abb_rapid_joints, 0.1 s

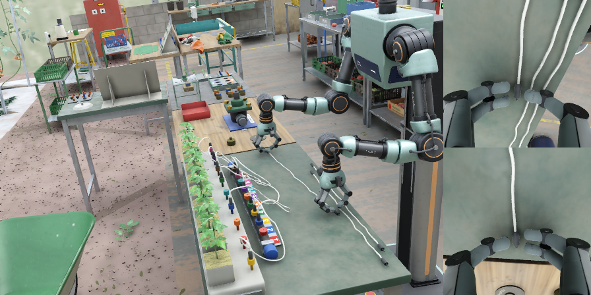R joints 13 -5 90 -10 -102 -13, 494 -227 17, 2 -8 -100, 98 21 0, 20, tips 0 -19 130, 12 18 131, -12 18 130. L joints -8 19 112 14 -105 20, 367 332 16, -3 8 -100, -97 -25 1, 20, tips 0 19 130, 12 -18 131, -12 -18 130. Torso joints 813. Base. Camera 770 1579 843, -4 -92 -40, -99 9 -12
T_ROB_R: MoveAbsJ [13.4,-4.9,89.8,-9.7,-101.7,-13.4], vmax, fine, tool0;
T_ROB_R: g_MoveTo 20.0;
T_ROB_R: Set_thumb [0.0,-19.2,129.6];
T_ROB_R: Set_index [11.5,17.9,130.7];
T_ROB_R: Set_middle [-11.5,17.9,130.4];
T_ROB_L: MoveAbsJ [-7.7,18.6,111.8,14.1,-105.1,20.2], vmax, fine, tool0;
T_ROB_L: g_MoveTo 20.3;
T_ROB_L: Set_thumb [0.0,19.3,129.7];
T_ROB_L: Set_index [11.5,-18.3,130.5];
T_ROB_L: Set_middle [-11.5,-17.9,130.1];
Set_torso [813.0];
Set_base [0.0,0.0,0.0];

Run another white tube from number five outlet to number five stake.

T_ROB_R: MoveAbsJ [13.0,-4.8,88.4,-9.6,-99.8,-12.9], vmax, fine, tool0;
T_ROB_R: g_MoveTo 19.8;
T_ROB_R: Set_thumb [0.0,-19.4,129.8];
T_ROB_R: Set_index [11.5,18.5,130.0];
T_ROB_R: Set_middle [-11.5,17.8,130.5];
T_ROB_L: MoveAbsJ [-8.0,18.1,110.2,13.4,-102.9,18.3], vmax, fine, tool0;
T_ROB_L: g_MoveTo 20.1;
T_ROB_L: Set_thumb [0.0,19.9,129.7];
T_ROB_L: Set_middle [-11.5,-17.8,130.1];
Set_base [0.0,-0.1,0.0];
